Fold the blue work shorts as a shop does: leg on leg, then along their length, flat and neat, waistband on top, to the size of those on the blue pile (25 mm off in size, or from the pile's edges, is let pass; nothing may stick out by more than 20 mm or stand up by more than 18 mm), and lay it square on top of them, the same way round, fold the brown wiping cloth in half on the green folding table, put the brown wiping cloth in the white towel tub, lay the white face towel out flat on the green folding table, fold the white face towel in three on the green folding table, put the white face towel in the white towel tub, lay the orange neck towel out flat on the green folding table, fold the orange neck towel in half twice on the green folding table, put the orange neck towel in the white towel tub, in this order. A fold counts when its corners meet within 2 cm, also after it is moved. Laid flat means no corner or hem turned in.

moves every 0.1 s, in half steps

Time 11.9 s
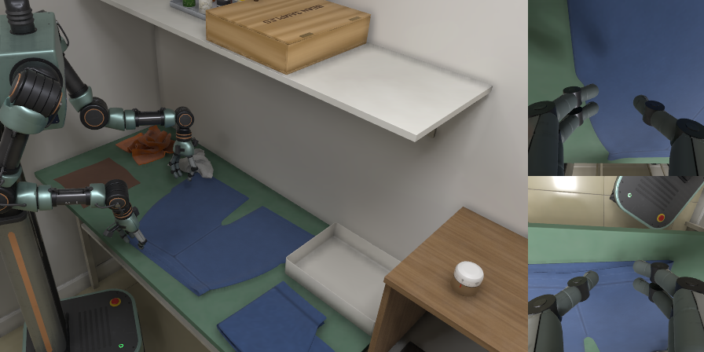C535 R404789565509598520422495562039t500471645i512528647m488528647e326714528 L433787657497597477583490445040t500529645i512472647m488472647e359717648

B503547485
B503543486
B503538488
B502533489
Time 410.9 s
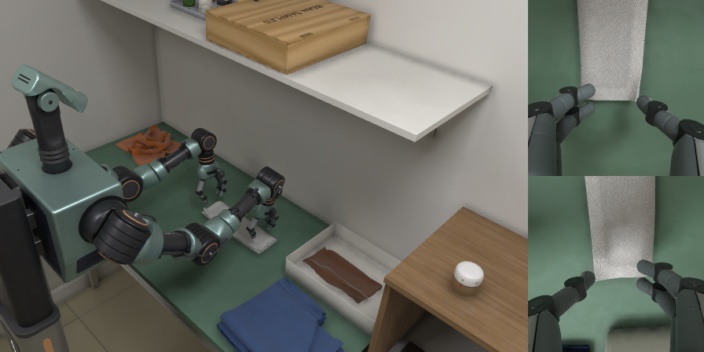C535 R509789580491599511572499570047t500467646i512532647m488532647e463744514 L464789626511599491428501430048t500533645i512468647m488468647e396744581

R502516496496500494500 L498516498506500504500
R502520496496500494500 L498520498506500504500
R502522494496500494500 L498522500506500504500
R502522494496500494500 L498522500506500504500
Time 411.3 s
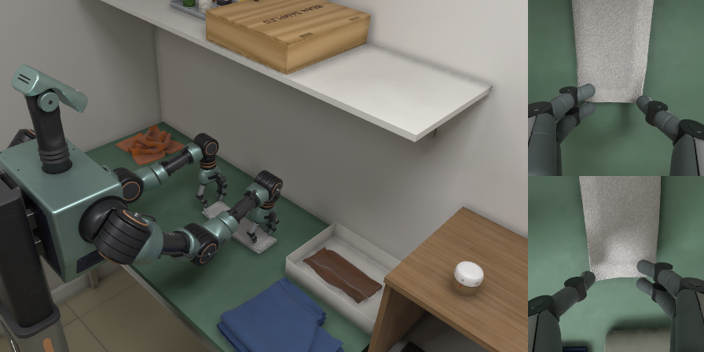C535 R510794579495600508572498570047t500467646i512532647m488532647e462745514 L464794626508600495428502430048t500533645i512468647m488468647e397745580

R502518496496500494500 L498518500506500504500
R500514496496500496500 L496512500
R500510496 L498508498502498502500
R500504498500500498500 L498506498
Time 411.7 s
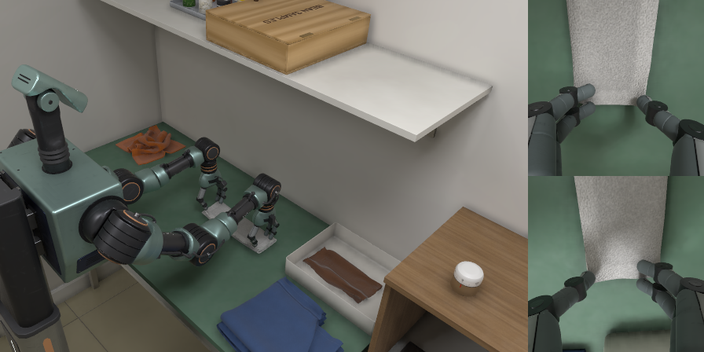C535 R510797579498600506572498570047t500467646i512532647m488532647e461745514 L464797626506600497429502430048t500533645i512468647m488468647e397745579

R500502498 L498504498502500500500
R498504498 L498504500
R498506498 L498506498
R498508498 L498508498
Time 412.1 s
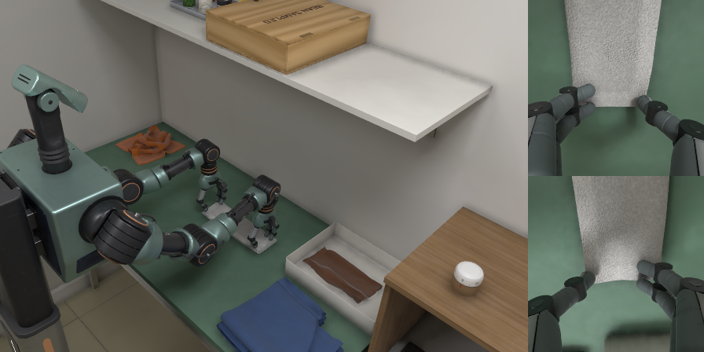C535 R511798579498600506572497570047t500467646i512532647m488532647e461746514 L464798627505600498429503430048t500533645i512468647m488468647e397745579

R498510498 L498510498
R498510498 L498510500
R498510498 L498510500
R498508498 L498508498
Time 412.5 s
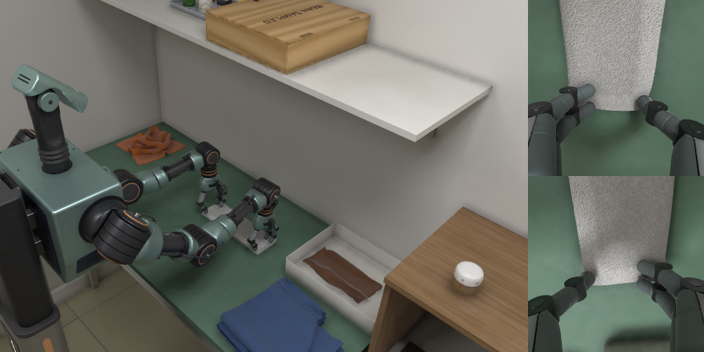C535 R511801579498600506572497570047t500467646i512532647m488532647e461746514 L464801627505600498429503430048t500533645i512468647m488468647e397745579

R498508498 L498506498
L498506498
R498504500
L498502498
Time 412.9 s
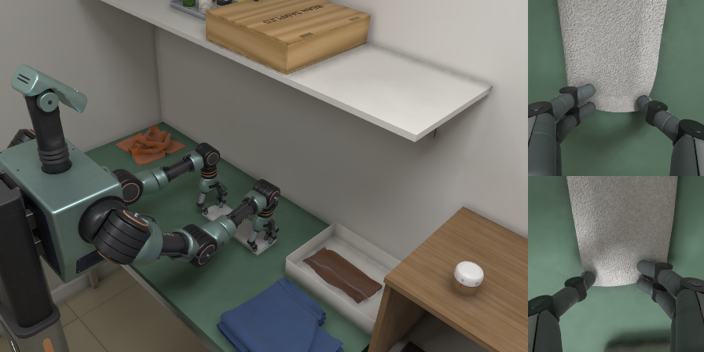C535 R511802579498600506572497570047t500467646i512532647m488532647e461746514 L464802627506600498429503430047t500533645i512468647m488469647e397745579

hold
R498500498
Lm500499500
hold
Lt500501500i500499500
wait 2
R498496498t500499500 L498498498
R498492498m500501500 L498492498
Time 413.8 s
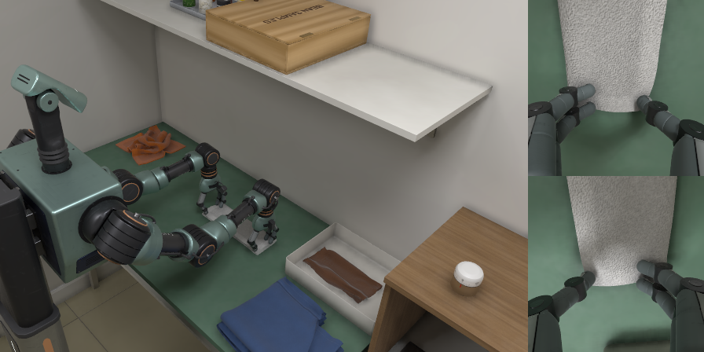C535 R511802579498600506572497570047t500467646i512532647m488532647e461746513 L464802627506600498429503430048t500533645i512468647m488469646e397745579

R498486498 L498486498
R496480500 L498482496
R492478498 L498478494502500498500
R492478498502500498500t500501500 L496478492
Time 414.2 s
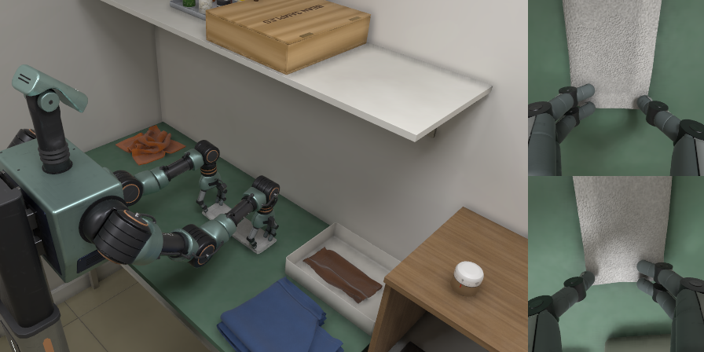C535 R510798579498600506572497570048t500467646i512532647m488532647e460746514 L464798626506600499429504430048t500533645i512468647m488468646e397746578

R488480498 L494480490500500498500
R484482498502500498500 L494482488500500496500
R482486498 L494484484
R478486498504498500500 L494486482502500498500
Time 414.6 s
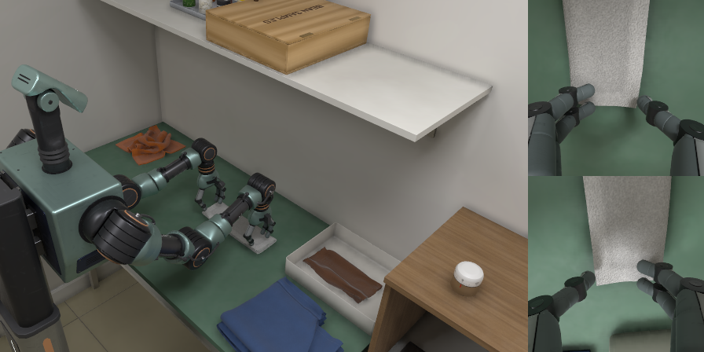C535 R507795579500600508572495570048t500467646i512532647m488532647e457748513 L463795624508600499429505430048t500533645i512468647m488468646e396748575

R476488498 L492488480502500498500
R476490498502500498500 L492490482
R480492498 L494494484500500498500
R486496498 L496496490
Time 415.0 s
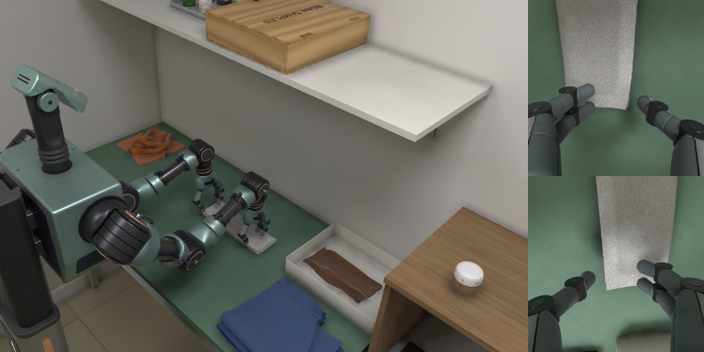C535 R502793579500600509571493570048t500467646i512532647m488532647e452751513 L462793620510600500429507430048t500533645i512468647m488468646e395751571

R494498500 L498498494
hold
R498498498502500500500
hold
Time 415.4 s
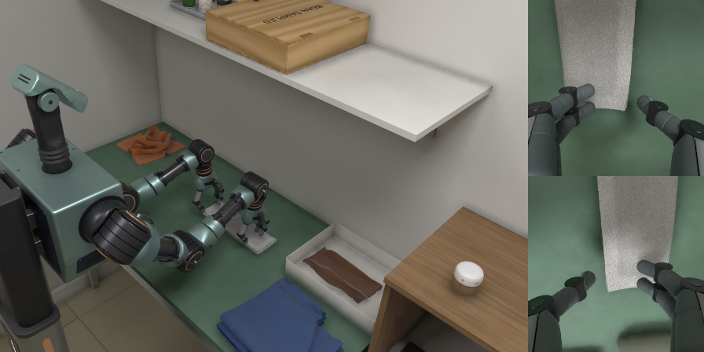C535 R502794579500599510571493570048t500467646i512532647m488532647e452751513 L462794620510600500429507430048t500533645i512468647m488468646e395751571

hold
hold
R500502498 L498502500
R500506498 L498504498
R498508498 L498508498502500498500
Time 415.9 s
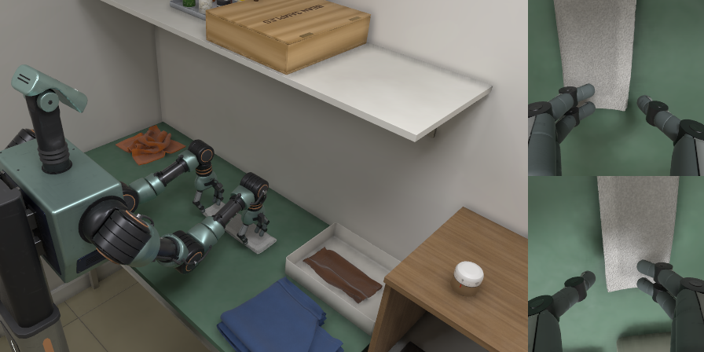C535 R502794579500599510571493570048t500467646i512532647m488532647e452752512 L462794620510600500429507430048t500533645i512468647m488468646e394752571

R496512498500500498500 L498512498
R496516498502500496500 L498516498502500498500
R498518498 L498518498
R498516498502500498500 L496516498502500500500
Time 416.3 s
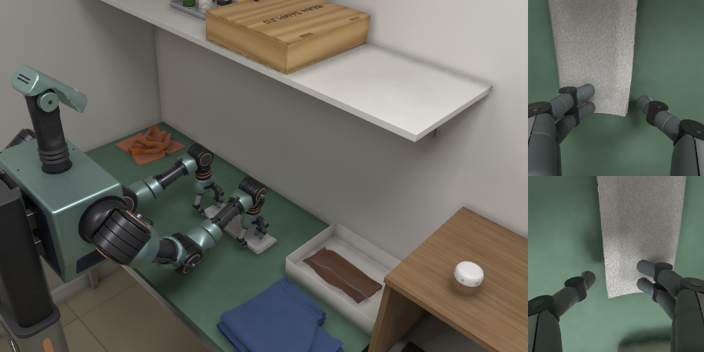C535 R502798579502599511571491570048t500467646i512532647m488532647e450753511 L462798620511599501429509430048t500533645i512468647m488468646e393753570

R498514498 L496514498504500500500
R498508498500500498500 L498510498
R498506498 L498506498502500498500
R498504498 L500502498
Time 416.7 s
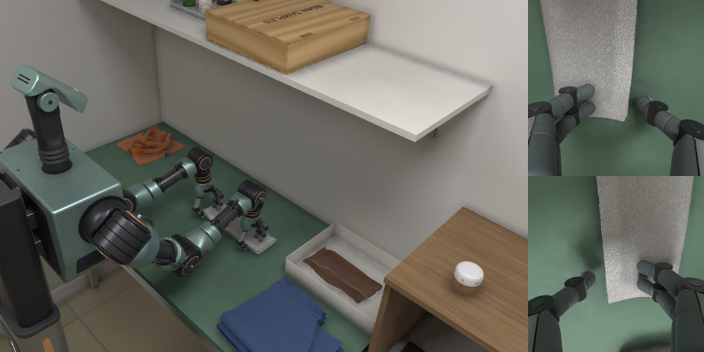C535 R502801578503599511571490570048t500467646i512532647m488532647e449754511 L461801620511599503429510430048t500533645i512468647m488468646e392754568

L500502498
R500502498 L498502498
R500504498 L498504498
R498506498 L498506498
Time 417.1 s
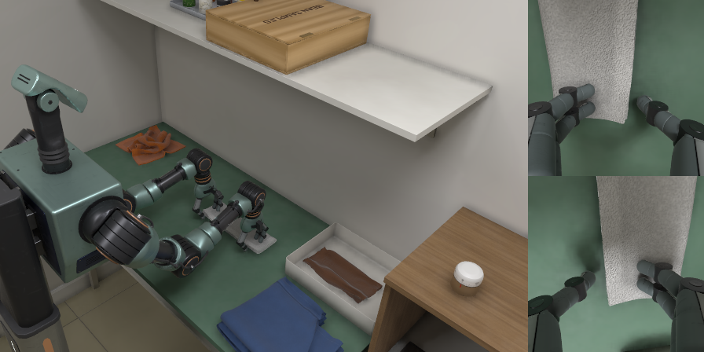C535 R502802578503599511571490570048t500467646i512532647m488532647e450754511 L461802619512599503429511430049t500533645i512468647m488468646e392754568

R498506498 L498506498
R498506498m500499500 L498506498
R498506498 L498506498m500501500
L498506498i500501500
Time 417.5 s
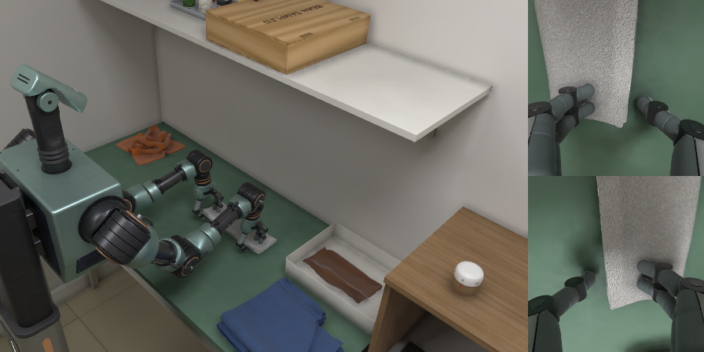C535 R502803578503599511571490570048t500467646i512532647m488532647e449754510 L461803619512599503429511430049t500533645i512468647m488468646e392754568

R500504500
R500504500500500500500
hold
hold
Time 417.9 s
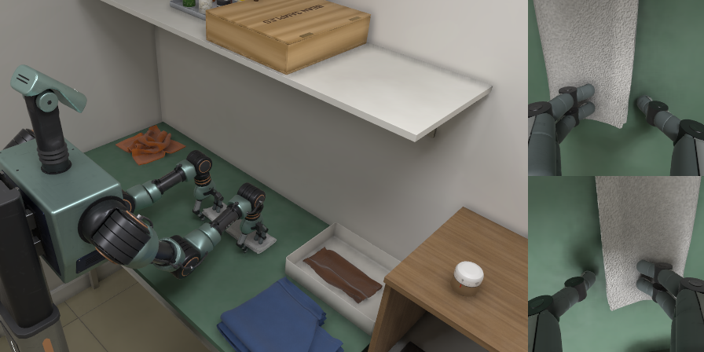C535 R502803578504599512571489570047t500467646i512531646m488531646e449754510 L461803619512599504429511430049t500533645i512468647m488468646e392754568

R500502500500500500500t500505500i500495500m500495500 L500504500t500495500i500505500m500505500
R502502502502500498500 L502502502500500500500
R502502502t500505500i500495500 L502502502502500498500t500495500i500505500
R502502502502500500500t500505500i500495500m500496500 L502502502t500495500i500505500m500504500
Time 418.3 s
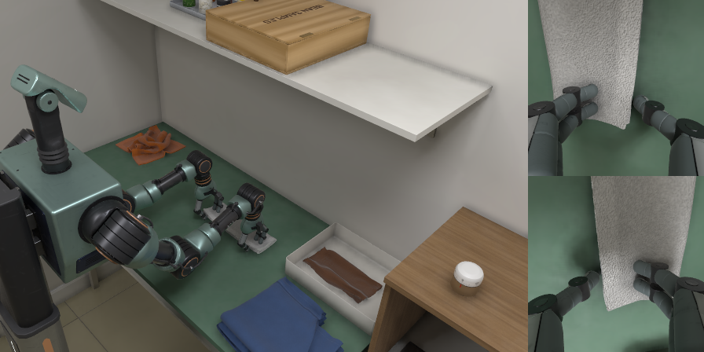C535 R503803579505599513571487570038t500472646i512527646m488527646e449754510 L462803620513599505429513430040t500528645i512472647m488472646e392754568

R502500502498500502500t500505500i500495500m500496500 L504500502498500502500t500495500i500505500m500504500
R504498504494500506500t500505500i500495500m500496501 L504500504494500506500t500495500i500505500m500504500
R504498504490500512500t500505500i500495500m500496501 L504498506488500510500t500495500i500505500m500504501
R504498504486500514500t500505500i500495500m500496501 L506498506486500514500t500495500i500505500m500504501
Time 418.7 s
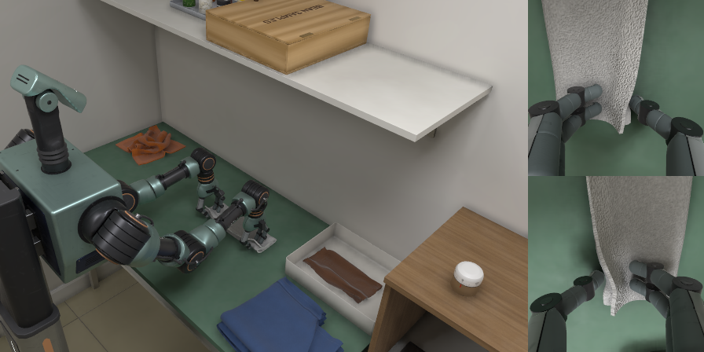C535 R504803580500600508571494570027t500478646i512523647m488523647e453751512 L463803621508600500429506430029t500522645i512477647m488477646e394751572

R506498506486500514500t500505500i500495500m500495500 L506498504486500516500t500495500i500505500m500503501
R504498504488500514500t500505500i500495500m500495500 L504498504486500514500t500495500i500505500m500504500
R502498502490500512500t500505500i500495500m500495500 L502500504488500510500t500495500i500505500m500504500
R502500502492500508500t500505500i500495500m500496500 L502500502492500506500t500495500i500505500
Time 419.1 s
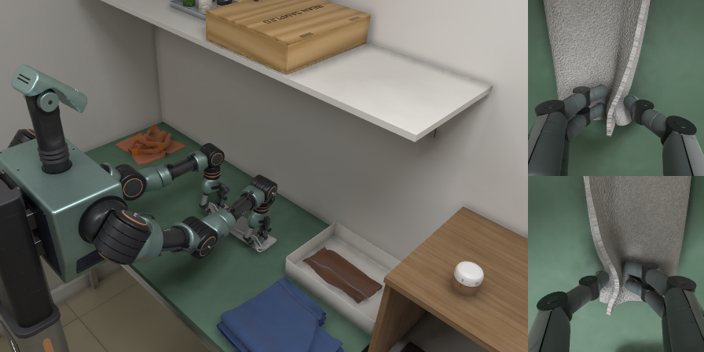C535 R505802582491600500571506570016t500484646i512517647m488517646e461742517 L465802623500600491429494430017t500517645i512483646m488482646e400742580

R502500502t500505500i500495500m500496500 L502500500t500495500i500505500m500503501
R500500500500500500500t500506500i500495500m500496500 L500500500500500500500t500495500i500505500m500503501
R500500500502500498500t500506500i500495500m500496501 L500500500502500498500t500495500i500505500m500503501
R500500500502500498500t500506500i500495500m500496501 L500500500502500498500t500494500i500505500m500504501
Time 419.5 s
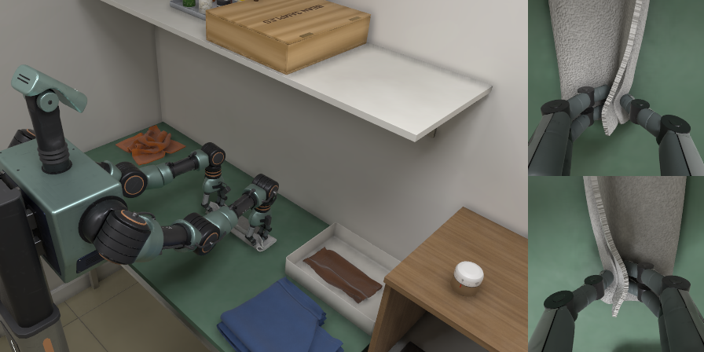C535 R506802582492600500571506570007t500489646i512513647m488514647e463739518 L465802623500600492429494430010t500513646i512487647m488486646e400740581

Rt500507499i500494500m500495500 Lt500494500i500505500m500504501
Rt500502499i500494500m500494500 Lt500493499i500506499m500505500
Ri500493499m500493499 Lt500498498i500507499m500506499
Ri500491498m500493499 Lt500498498i500507499m500507499
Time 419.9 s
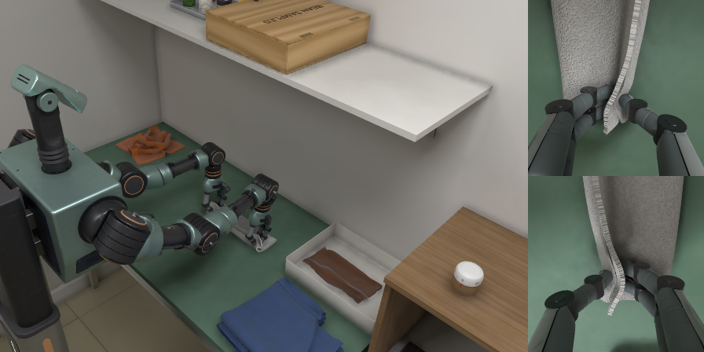C535 R506802582492600500571505570006t500488647i512510648m488512648e463739518 L465802623501600492429495430007t500512647i512489648m488488647e400740581

Ri500491499m500497499 Li500507499
Rt500505498i500497498m500497498 Li500508499m500502499
Rt500512495i500492496m500492497 Lt500497499i500505499m500501499
Rt500518492i500487494m500487495 Lt500490496i500507496m500507497
Rt500522489i500483492m500483493 Lt500484493i500512494m500512496
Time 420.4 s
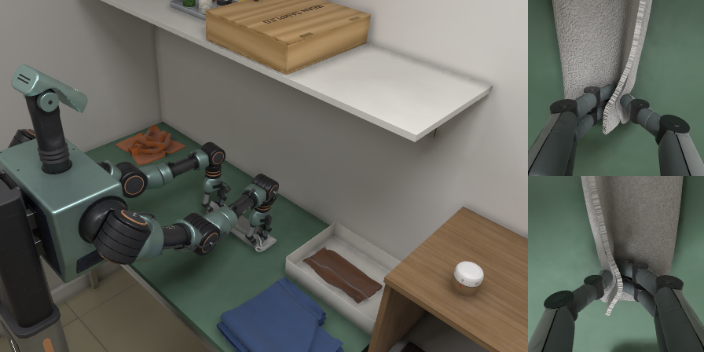C535 R506802583492600501571505570004t500488647i512508648m488510647e463739518 L466802624501600492429495430006t500513647i512491648m488489647e400740581

Lt500480490i500516492m500516494
hold
R496500496500500500500
hold
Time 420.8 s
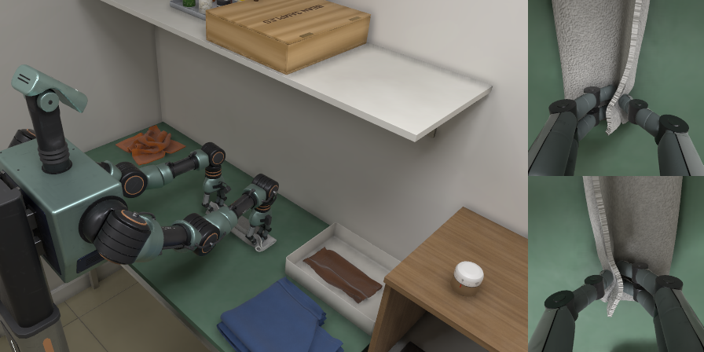C535 R506802583492600501571505570003t500489646i512508647m488509647e462740518 L466802624501600492429495430002t500511646i512492647m488492646e400740581

R496500498 L498500498500502500500
R500494500502500500500 L500494500502502498500
R502486502504500498500 L502488502504500496500
R506478506504500494500 L506480506506500496500
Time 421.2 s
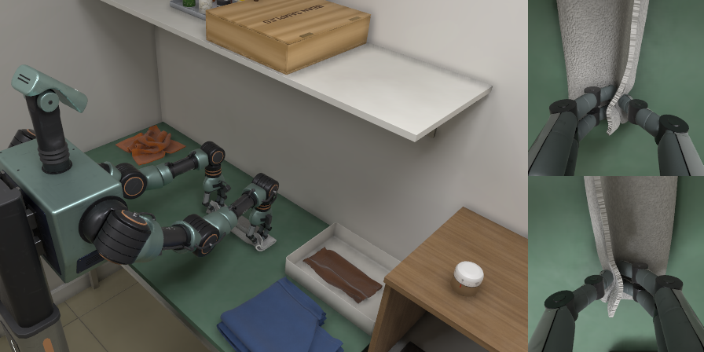C535 R507800583493600502572503570003t500489646i512508647m488509647e462740518 L466800624502600494429497430002t500511645i512493647m488492646e400741581

R510470510506500492500 L510472510506500494500
R512466512508500492500 L512464512508500492500
R512462512508500492500 L512462512508500492500
R512460512508500492500 L512462510508500492500
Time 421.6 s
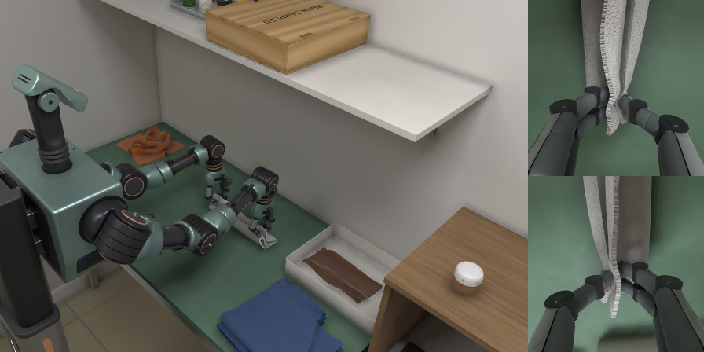C535 R510793586499600508572495570003t500489646i512508647m488509647e461740518 L469793627508600499429505430001t500511645i512493647m488492647e400741580

R512460512508500492500 L512460512508500490500
R512462510508500490500 L512460512508500490500
R510462510508500490500t500520490 L510462510508500492500
R508462508508500492500 L508462508508500492500
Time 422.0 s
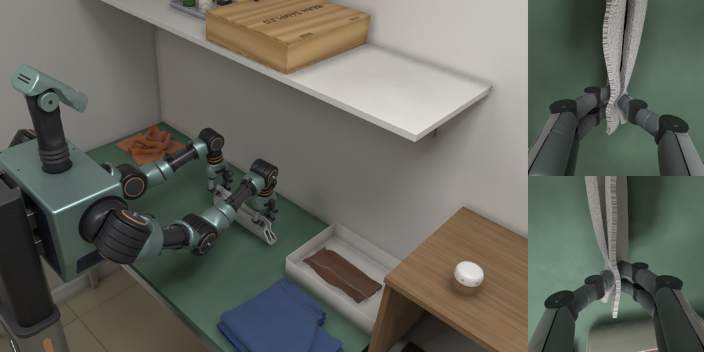C535 R513785589506599514571486569003t500489646i512508648m488509647e461740519 L472785630514599505429514431001t500510645i512493647m488492647e401741580

R506460506510500492500 L506460506510500492500
R502460502510498492500 L502460502510500492500
R500460500508498492500 L500458500508500490500
R500458500508500490500 L500458500508500490500
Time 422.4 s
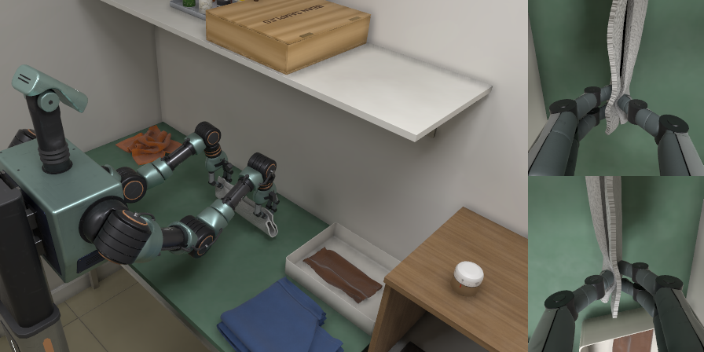C535 R514777590512597521569477568002t500489646i512508648m488509647e459742518 L473776631521597512431523432001t500510645i512493647m488492647e400742578

R500458500510500490500 L500458500508500492500
R500458498510500492500 L500458500508502492500
R500460498508500492500 L500458500508502490500
R500462498506500492500 L498462498508500492500
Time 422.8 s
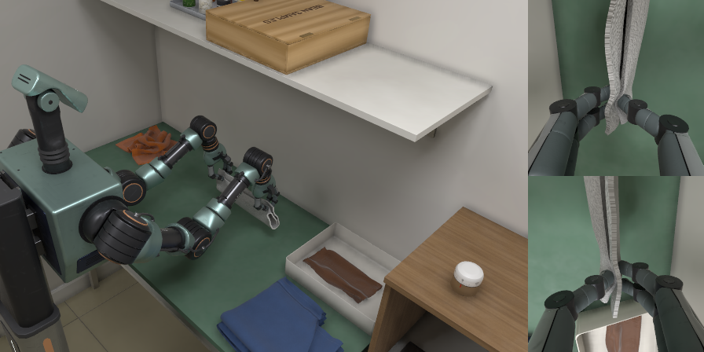C535 R514768590518595527568468566002t500489646i512508648m488509647e456744518 L474768632528595517432532434001t500510645i512493647m488492647e400743576

R498468498506500494500 L498468498506500494500
R498476500506500496500 L498476498504500494500
R498484500 L498484498
hold
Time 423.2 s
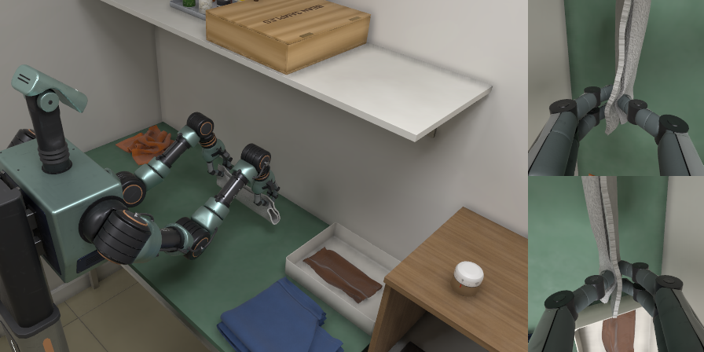C535 R514764591520593530567465565002t500490646i512509648m488509647e455744519 L474764632530593520433535434001t500510645i512493647m488492647e400744574

hold
R498498498
hold
hold
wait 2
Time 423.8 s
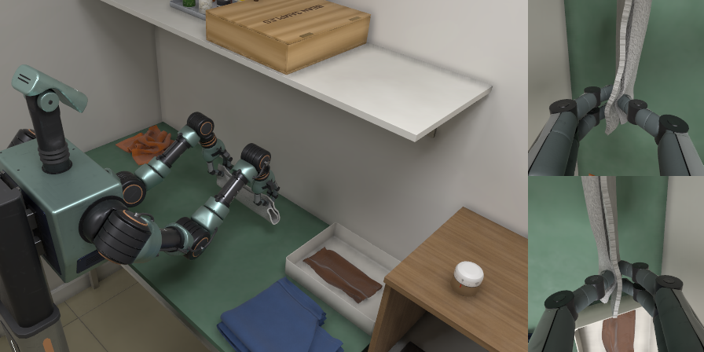C535 R514764591520593530567465565002t500490646i512509648m488509647e455744519 L474764632530593520433535434001t500510645i512493647m488492647e400744574

hold
hold
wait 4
B501496500
B503487499
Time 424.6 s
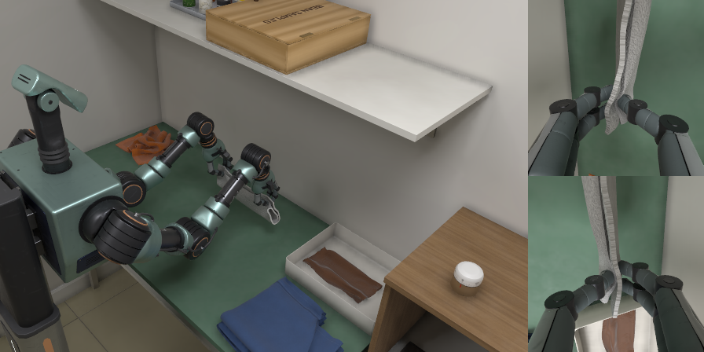C535 R514764591520593530567465565002t500490646i512509648m488509647e456744518 L474764632530593519433535434001t500510645i512493647m488492647e401744574

L500498498502500500500 B505477499
B507468498
R508500492502500500500 B509460497
B511451496
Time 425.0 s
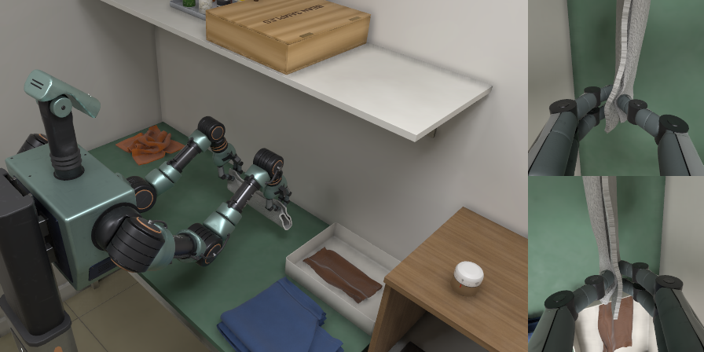C535 R524764584520593530567465565002t500490646i512509648m488509647e467744510 L484764625531593520433536435001t500510645i512493647m488492647e413744567

B512445497
B513441496
B514438496
B514435496
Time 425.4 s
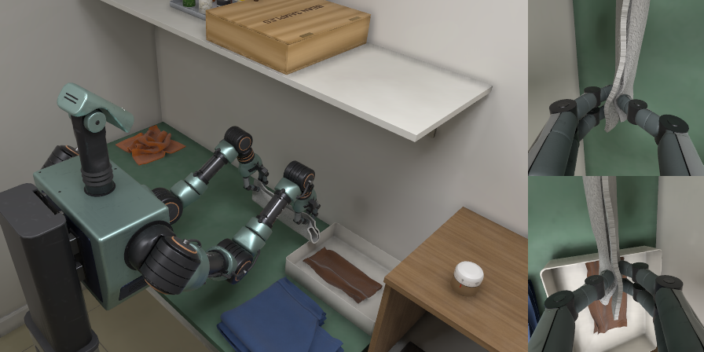C535 R549764566521593530568464564002t500490646i512509648m488509647e489744495 L510764608531593520432536436001t500510645i512493647m488492647e435744552

B514434496
B514436495
B514436495
B513438496
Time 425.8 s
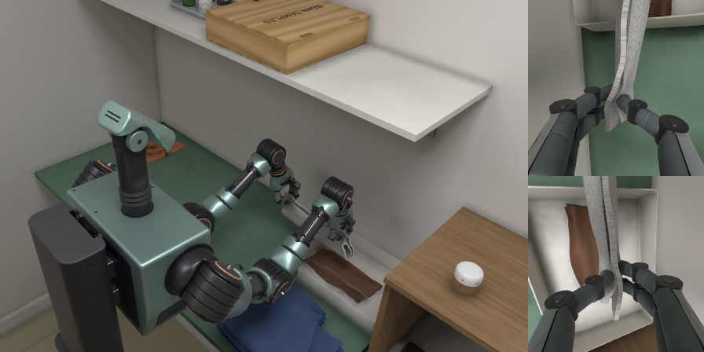C535 R575764548521593530569464563002t500490646i512509648m488509647e514744477 L536764590531593519431536437001t500510645i512493647m488492647e461744535

B512446497
B511452497
B509458497
R492496502 B507466498
